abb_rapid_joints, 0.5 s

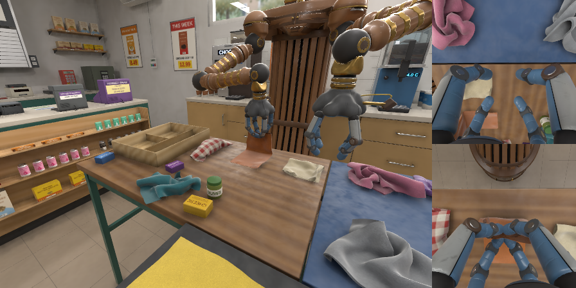R joints 29 62 -91 110 72 -100 35, 523 -1 94, -15 0 -99, 70 71 -11, 6, tips 0 -14 175, 12 -2 174, -1 12 173, -11 1 174. L joints 48 97 -110 94 96 -69 -91, 721 308 158, 0 0 -100, 71 71 0, 70, tips 0 45 178, 45 0 179, 0 -45 179, -45 0 178. Torso joints 386. Base. Camera 1377 333 391, -77 -53 -36, -56 83 -2
T_ROB_R: MoveAbsJ [29.1,62.3,-90.9,110.0,71.7,-100.0,35.2], vmax, fine, tool0;
T_ROB_R: g_MoveTo 6.4;
T_ROB_R: Set_thumb [0.0,-14.5,174.6];
T_ROB_R: Set_index [11.9,-2.1,173.5];
T_ROB_R: Set_middle [-1.4,11.5,173.2];
T_ROB_R: Set_ring [-10.9,0.6,173.6];
T_ROB_L: MoveAbsJ [47.9,97.2,-110.3,94.2,95.9,-69.3,-91.0], vmax, fine, tool0;
T_ROB_L: g_MoveTo 70.5;
T_ROB_L: Set_thumb [0.0,45.1,178.3];
T_ROB_L: Set_index [44.5,-0.1,178.7];
T_ROB_L: Set_middle [0.2,-45.0,178.6];
T_ROB_L: Set_ring [-45.1,0.0,178.5];
Set_torso [385.9];
Set_base [0.0,0.0,0.0];

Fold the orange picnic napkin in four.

T_ROB_R: MoveAbsJ [23.9,66.4,-88.6,92.4,85.8,-99.8,24.8], vmax, fine, tool0;
T_ROB_R: g_MoveTo 0.0;
T_ROB_R: Set_thumb [0.0,-8.1,170.8];
T_ROB_R: Set_index [1.6,0.0,167.6];
T_ROB_R: Set_middle [-0.2,1.4,167.1];
T_ROB_R: Set_ring [-0.5,-0.4,167.5];
T_ROB_L: MoveAbsJ [47.9,97.2,-110.2,94.2,96.0,-69.4,-91.0], vmax, fine, tool0;
T_ROB_L: g_MoveTo 70.3;
T_ROB_L: Set_thumb [0.0,45.2,178.3];
T_ROB_L: Set_index [44.9,-0.1,178.6];
T_ROB_L: Set_middle [0.2,-45.1,178.5];
T_ROB_L: Set_ring [-45.2,0.0,178.4];
